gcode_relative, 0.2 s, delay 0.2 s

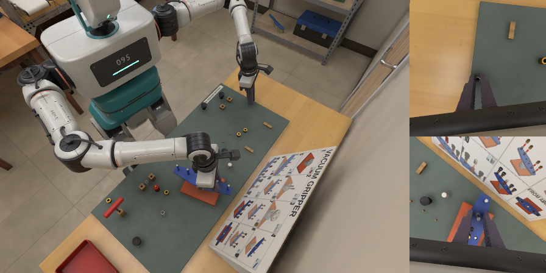R 591 7 97, 16 13 -98, 64 -76 0, 26. L 391 418 29, 19 9 -98, 43 -90 0, 12. Base. Camera 774 -197 863, -39 33 -86, 67 74 -2

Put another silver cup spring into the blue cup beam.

T1 G91 G1 X-0.3 Y-2.4 Z34.5
T2 G91 G1 X11.1 Y-19.1 Z26.6 A0.0 B0.0 C0.0 S0.0
